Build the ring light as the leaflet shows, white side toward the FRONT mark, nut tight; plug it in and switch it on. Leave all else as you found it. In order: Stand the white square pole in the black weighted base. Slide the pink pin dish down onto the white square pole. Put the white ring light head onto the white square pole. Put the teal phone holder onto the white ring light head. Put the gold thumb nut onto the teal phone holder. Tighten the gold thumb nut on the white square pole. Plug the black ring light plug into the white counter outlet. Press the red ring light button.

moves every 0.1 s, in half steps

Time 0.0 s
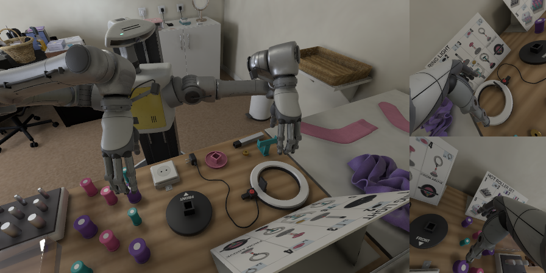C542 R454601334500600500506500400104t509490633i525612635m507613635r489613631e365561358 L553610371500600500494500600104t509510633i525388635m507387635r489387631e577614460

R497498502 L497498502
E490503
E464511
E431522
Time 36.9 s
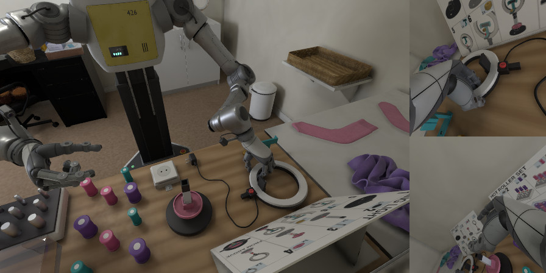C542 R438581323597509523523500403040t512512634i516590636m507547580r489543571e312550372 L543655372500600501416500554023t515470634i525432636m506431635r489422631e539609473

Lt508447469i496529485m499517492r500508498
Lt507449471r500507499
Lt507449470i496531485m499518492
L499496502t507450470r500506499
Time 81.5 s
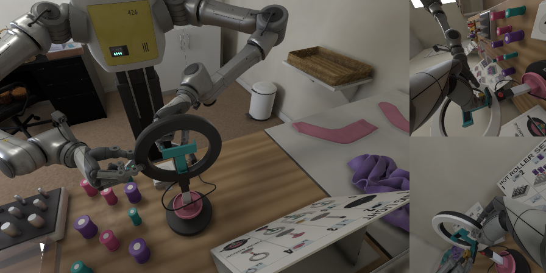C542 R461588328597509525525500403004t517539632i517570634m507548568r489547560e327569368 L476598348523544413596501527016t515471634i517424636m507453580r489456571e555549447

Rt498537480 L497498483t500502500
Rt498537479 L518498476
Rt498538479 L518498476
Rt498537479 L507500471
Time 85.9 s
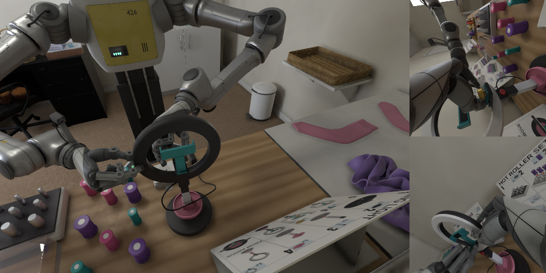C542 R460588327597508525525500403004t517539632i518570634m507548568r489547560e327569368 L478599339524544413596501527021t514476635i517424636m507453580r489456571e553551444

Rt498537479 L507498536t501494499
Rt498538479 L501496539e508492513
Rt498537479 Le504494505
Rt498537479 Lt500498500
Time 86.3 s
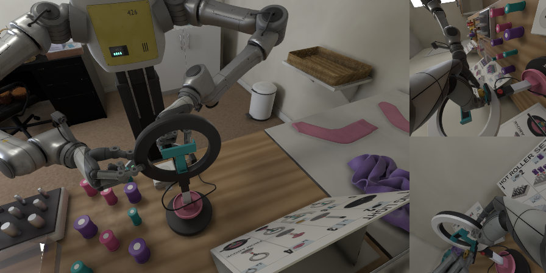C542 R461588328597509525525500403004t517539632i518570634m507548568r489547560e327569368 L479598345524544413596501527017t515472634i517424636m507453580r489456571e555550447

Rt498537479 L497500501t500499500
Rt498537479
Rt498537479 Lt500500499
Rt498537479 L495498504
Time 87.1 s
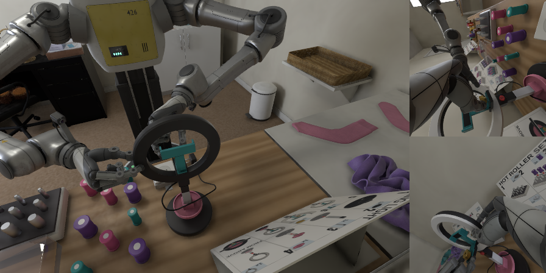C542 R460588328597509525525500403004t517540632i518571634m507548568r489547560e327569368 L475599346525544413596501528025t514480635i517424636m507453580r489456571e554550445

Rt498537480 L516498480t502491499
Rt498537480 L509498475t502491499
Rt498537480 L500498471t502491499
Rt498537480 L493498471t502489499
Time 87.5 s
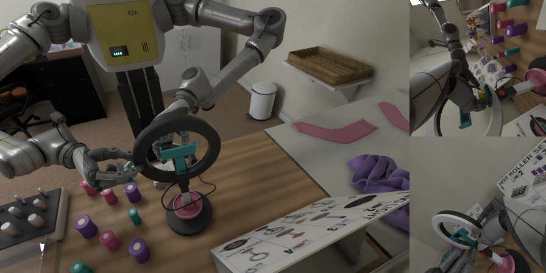C542 R460588328597509524524500403004t517539632i517571634m507548568r489547560e326569368 L477599340525544414596501528024t514479635i517424636m507453580r489456571e553550444

Rt498537480 L504498483500500500500t502488498
Rt498537480 L514498504t502488498
Rt498537480 L512498537
Rt498537480i511441459 L502496559e517492526
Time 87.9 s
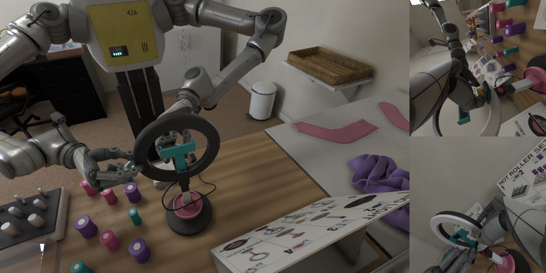C542 R460588328596508525525500403004t517539632i518570634m507548568r489547560e327569368 L479599343525544414596501528015t515470634i517424636m507453580r489456571e554551446

Rt498537480 L474496545
Rt498537480 L456496516t501497500
Rt498537480 L477500492t500499500
Rt498537480 L509500479t501496499
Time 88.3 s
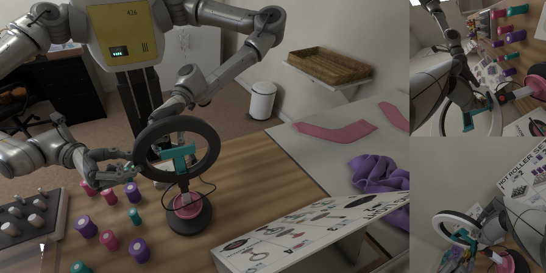C542 R460588327597509524525500403004t517540632i517571634m507548568r489547560e327569368 L475598346525544414596501528020t514475634i517424636m507453580r489456571e554550445

Rt498537480 L518500476
Rt498537480 L512500475
Rt498537480 L501500467t501495500
Rt498537480 L496498463
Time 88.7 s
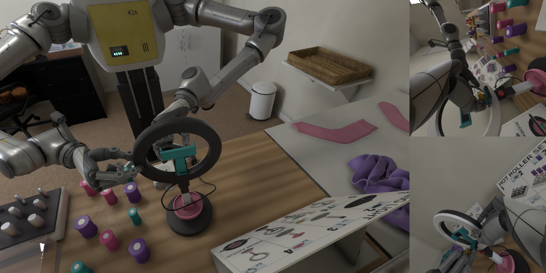C542 R460588327597509524524500403004t517540632i517571634m507548568r489547560e326569368 L477599341526544414596501529025t514480635i517424636m507453580r489456571e553550444

Rt498537480 L502498479t502488499
Rt498537480 L512496503t502489499
Rt498537480 L512496537t502490499
Rt498537480 L500496558
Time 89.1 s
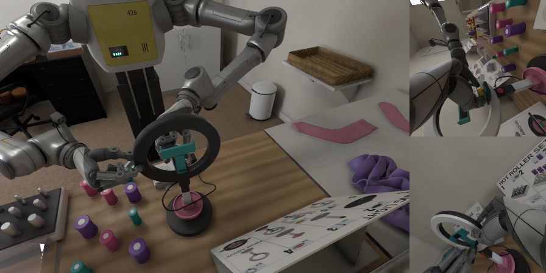C542 R460588328597509525525500403004t517540632i518571634m507548568r489547560e327569368 L479599344525544414596501528016t515471634i517424636m507453580r489456571e554550446

Rt498537480 L473498544t501496499
Rt498537480 L456496516e481498471
Rt498537480 L478498490t500499499e485496476
Rt498537480 L509498479
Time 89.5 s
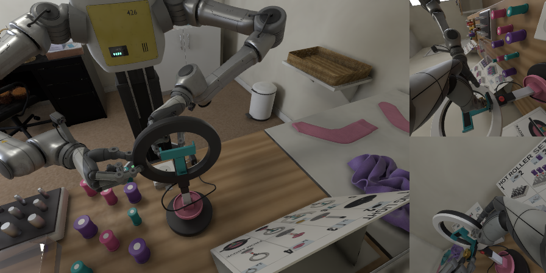C542 R460588327597508524524500403004t517540632i517571634m507548568r489547560e327569368 L474599346525544414596501528020t514475634i517424636m507453580r489456571e554550445

Rt498537480 L517498478
Rt498537480 L512498475
Rt498537480 L501498467
Rt498536480i512440458 L497500462
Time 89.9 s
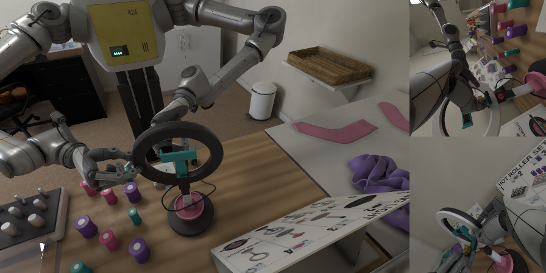C542 R460588327597509523523500403004t517541632i517572633m507548568r489547560e326569368 L477598342526544414596501529024t514479634i517424636m507453580r489456571e553550444

Rt498536480 L506502473
Rt497536480 L517502489t502487499
Rt498537479i512441461 L513500523t503484499
Rt498538479 L498498549t503484499
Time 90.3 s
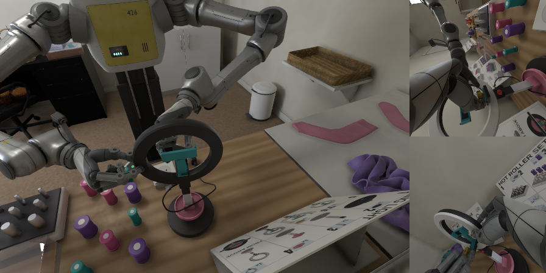C542 R461589327597509524524501403004t517540632i517571633m507548568r489547560e327570368 L479599344526544414596501529018t515473634i517424636m507453580r489456571e554550446

Rt498537479 L471496540
Rt497537479i511440460 L456496516t501496500e483496472
Rt497537479 L478498493t499506501e485494476
Rt497537479 L511500481t499508501e496502495
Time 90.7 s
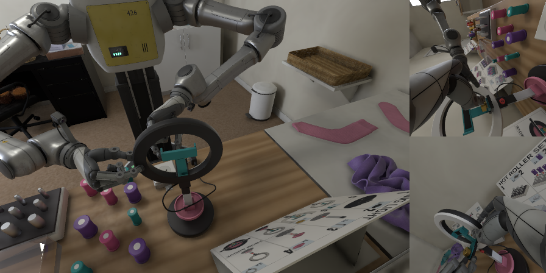C542 R460588327597508524524501403004t517540632i517571633m507548568r489547560e327570368 L474599346525544414596501528013t516468634i517424636m507453580r489456571e553550444

Rt497537479 L522498478t499508500
Rt497537479 L517498478t499508501
Rt498537479 L507500468t498511502
Rt498537479 L503500466t498513502
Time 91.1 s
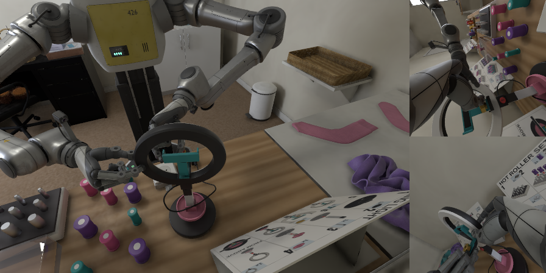C542 R461588328597509524524501403004t517539632i517571633m507548568r489547560e327570368 L476599341525544414596501528012t516467633i517424636m507453580r489456571e553550443

Rt498538479 L513500477t498514502
Rt498538478 L524500497t497515502
Rt498538478 L524500528t497518503
Rt498538478 L513500552t496522504
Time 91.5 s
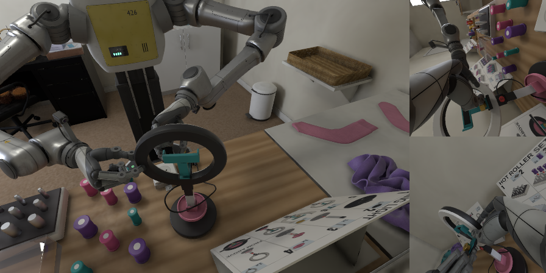C542 R461588328597508524524501403005t517539633i517571633m507548568r489547560e327571368 L478598344525544414596501528012t516467633i517424636m507453580r489456571e554550445

Rt498539478 L485500540t496524503
Rt497538478 L461500515t499507501
Rt497538478 L478498493t501493499
Rt497538478 L509498482t502490499
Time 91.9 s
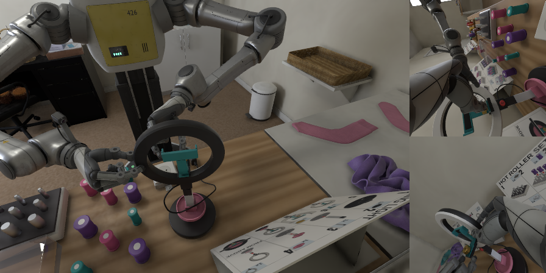C542 R461589328597508524524501403004t517539632i517571634m507548568r489547560e327570368 L474599345525544414596501528025t513480635i517424636m507453580r489456571e554551445

Rt497538478 L521498480t501492499
Rt497537478 L511498481e496498492
Rt497537479i511440459 L501498474t501495500
Rt497537479 L494500469
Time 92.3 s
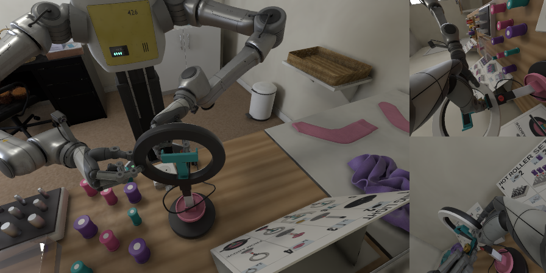C542 R460588327597509524524500403004t517540632i517572634m507548568r489547560e327570368 L477598342526544414596501529026t513481635i517424636m507453580r489456571e553550444

Rt497537479 L506500477t502491499
Rt497537479 L517500492t502488499
Rt497537479 L515502524t502486499
Rt497537479 L501500549t502487499
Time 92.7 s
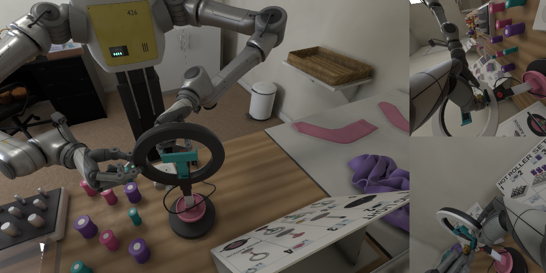C542 R461588327597509524524501403004t517540632i517572634m507548568r489547560e327570368 L479599344526544414596500529018t515473634i517424636m507453580r489456571e554550446

Rt497537479 L472498542t502490499
Rt497537479 L454496518t500498500
Rt497537479 L477498494t499505501
Rt497537479 L511500481e498498496
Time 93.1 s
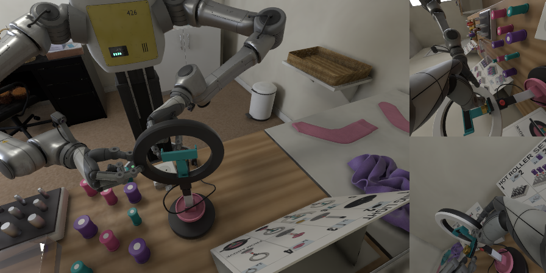C542 R460589328597508524524501403004t517540632i518572634m507548568r489547560e327570368 L474599346525544414596501528015t515470634i517424636m507453580r489456571e553551444

Rt497537479 L522498478t499505500e498494496
Rt497537479 L513498480e494500491
Rt497537479 L503500473t499504500e490508486
Rt497537479 L501500467t499504501
